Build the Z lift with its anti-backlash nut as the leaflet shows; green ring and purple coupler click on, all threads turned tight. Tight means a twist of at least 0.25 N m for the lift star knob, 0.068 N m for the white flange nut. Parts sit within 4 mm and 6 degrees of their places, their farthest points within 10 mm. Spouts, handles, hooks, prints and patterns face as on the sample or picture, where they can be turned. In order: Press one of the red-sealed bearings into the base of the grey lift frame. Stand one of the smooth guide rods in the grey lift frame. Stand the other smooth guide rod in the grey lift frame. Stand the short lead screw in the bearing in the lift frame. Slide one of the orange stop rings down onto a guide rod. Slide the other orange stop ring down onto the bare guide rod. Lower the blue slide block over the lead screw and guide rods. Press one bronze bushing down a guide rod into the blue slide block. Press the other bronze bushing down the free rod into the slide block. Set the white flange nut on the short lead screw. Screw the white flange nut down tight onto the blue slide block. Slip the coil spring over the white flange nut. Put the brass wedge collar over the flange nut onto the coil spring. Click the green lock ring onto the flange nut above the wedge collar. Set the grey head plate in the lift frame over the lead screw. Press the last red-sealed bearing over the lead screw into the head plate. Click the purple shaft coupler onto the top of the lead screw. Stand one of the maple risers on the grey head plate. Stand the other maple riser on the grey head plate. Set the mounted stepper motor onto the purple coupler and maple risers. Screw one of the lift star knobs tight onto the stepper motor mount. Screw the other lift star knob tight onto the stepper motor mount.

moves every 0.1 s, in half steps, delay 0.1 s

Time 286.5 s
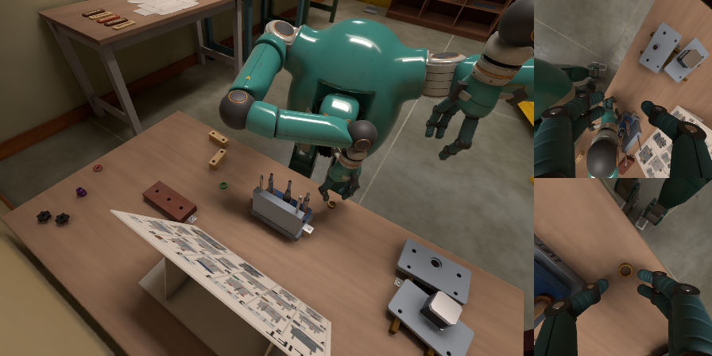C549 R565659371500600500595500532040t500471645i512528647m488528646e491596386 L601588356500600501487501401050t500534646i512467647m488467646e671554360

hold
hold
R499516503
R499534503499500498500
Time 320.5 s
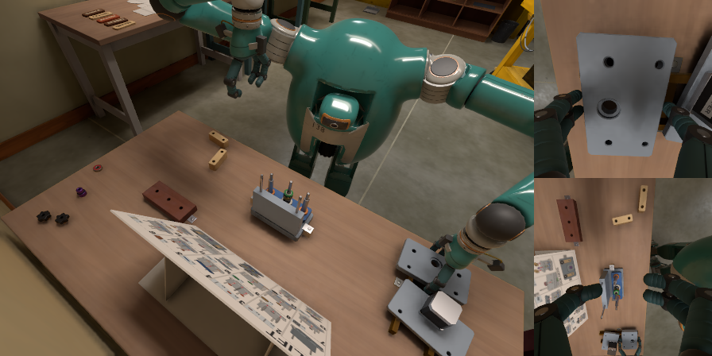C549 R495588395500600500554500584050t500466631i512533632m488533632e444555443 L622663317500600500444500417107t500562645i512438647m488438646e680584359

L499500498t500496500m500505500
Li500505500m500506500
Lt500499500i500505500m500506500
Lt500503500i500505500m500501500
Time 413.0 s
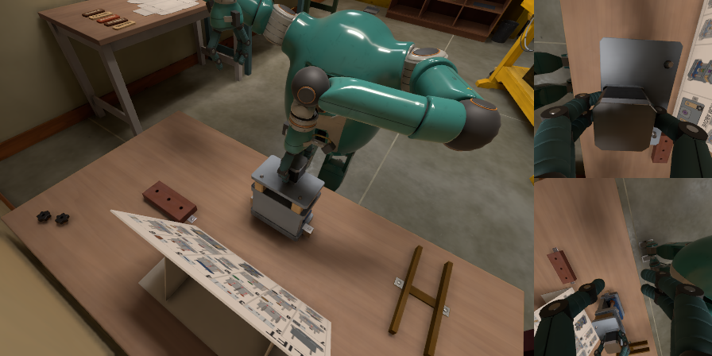C549 R481589432501600500573500568050t500466645i512533647m488533647e444552494 L527624364499600499444499417047t500533644i512468646m488468646e599572347

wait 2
L502516499
L499506498t500474493i500520496m500520496
L499504498t500491498i500507499m500507499
Lt500501500i500499500m500499500
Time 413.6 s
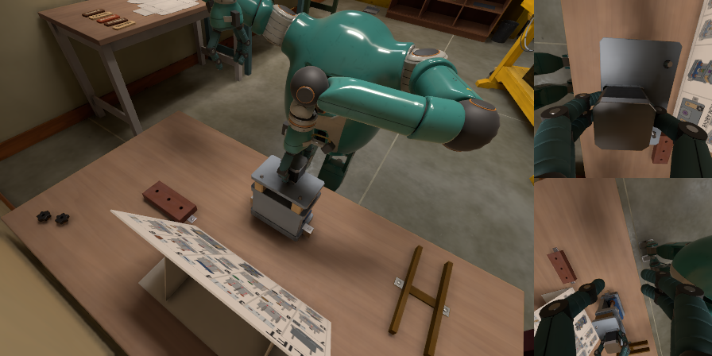C549 R481589432501600500573500568050t500466645i512533647m488533647e444552494 L527623364500600500444499417048t500533644i512467646m488467646e599572347

L500506500t500502500i500499500m500499500
Lt500503500i500498500m500498500
Lt500504500i500497500m500497500
Lm500497500
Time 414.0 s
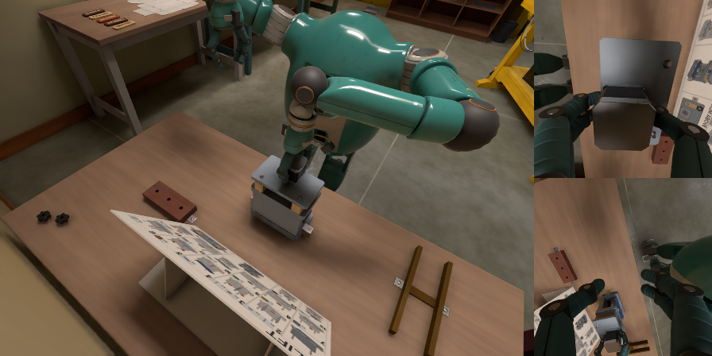C549 R481588432501600499573500568050t500466645i512533647m488533647e444552494 L527624364500600499443499418054t500536644i512465646m488465646e599572347

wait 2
Li500499500m500499500
hold
Lt500501501i500499501
hold
Li500499500
hold
R496504498t500501500i500499500 L499498498t500501500
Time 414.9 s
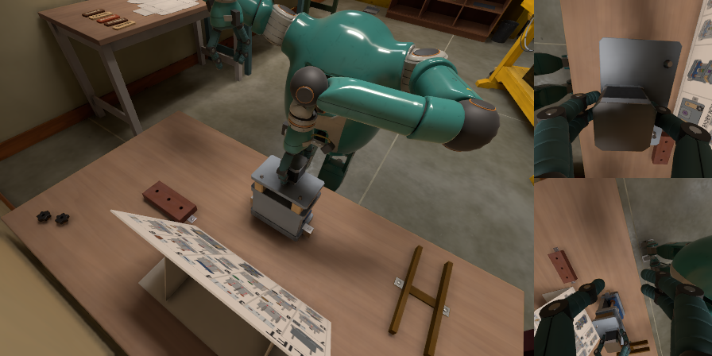C549 R481588432501600500573500568050t500466645i512533647m488533647e445552494 L527624364499600499443499418059t500539645i512462647m488462646e599572347

R481516493t500505499i500496499m500496499 L499478498
R463530489t500501500i500499500m500499500 L500452500i500501500
R446546484500502500500t500505499i500495499m500495499e495518513 L503428501500498500500
R431558479t500499500i500501500m500500501e493522514 L510412500500496500500
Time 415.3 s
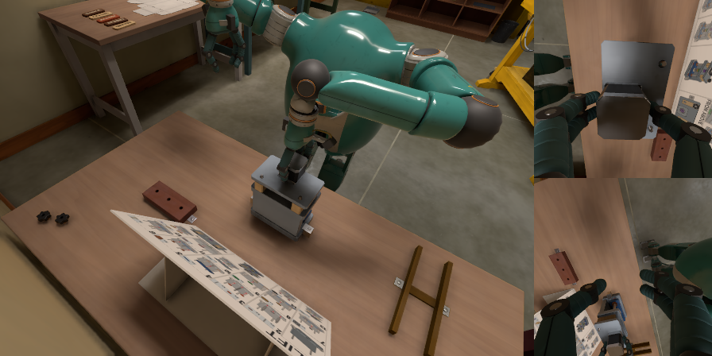C549 R477592431501600500573500568045t500469645i512531647m488531646e444553495 L527619363500600499443499418060t500540645i512461646m488462646e599569348

R424562477e492524513 L539422505502492499500t500499500
R424566477500502500500t500498501 L571446508502488499500
R425560476m500501500 L588454508500488500500
R425562476 L596462510502488499500
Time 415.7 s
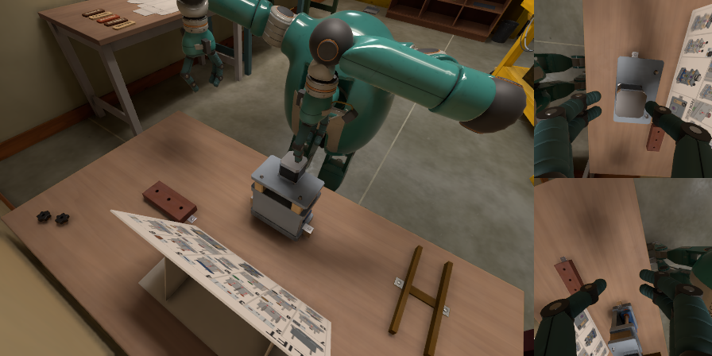C549 R458607425501600500574499567046t500468645i512531646m488531647e441560498 L538601365499600499449499414060t500539645i512462646m488462646e611560348

R427564477 L596468510502488499500
R429560478498502501500 L596470510502488499500
R442550482 L596468510502486499500
R458534488 L589470510502488499500
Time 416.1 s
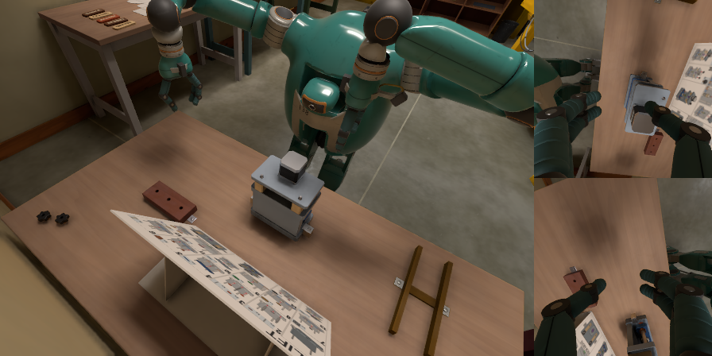C549 R444619421501600500575499567046t500468646i512531646m488531647e440565496 L557594367499600499456499410059t500539645i512462646m488462646e626557350

R477518494 L573474508502490499500
L555482506
L528492503502496499500
hold
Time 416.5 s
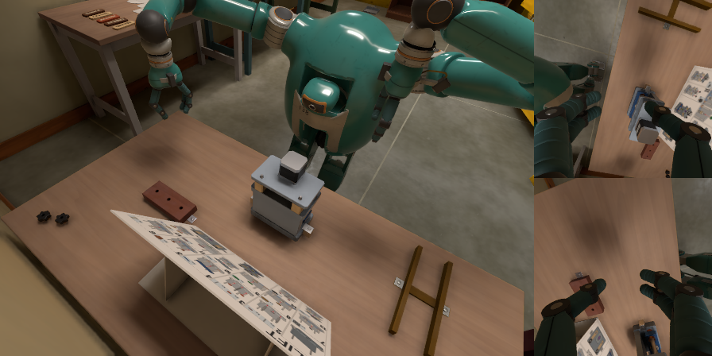C549 R438624420501600500575500566046t500468646i512531646m488531647e440567495 L573589369499600500463499407059t500539645i512462646m488462646e642555354

hold
hold
hold
B502497502
